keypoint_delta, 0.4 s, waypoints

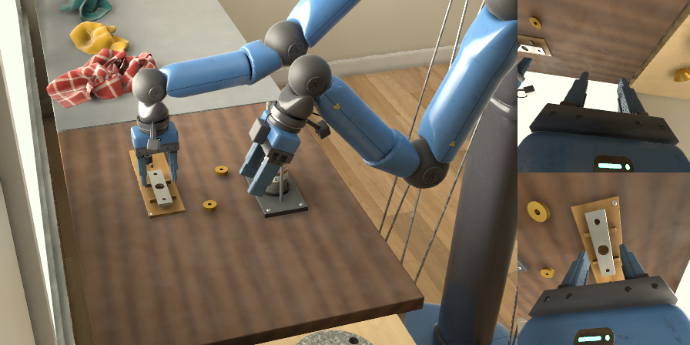R -221 974 1463, 1 100 0, -96 1 -29, 56. L -9 813 1210, -44 89 -11, 25 0 -97, 54. Base. Camera 1028, 0 55 83, 100 0 0

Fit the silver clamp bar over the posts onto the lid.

R501521500464501489535500510 B500500500
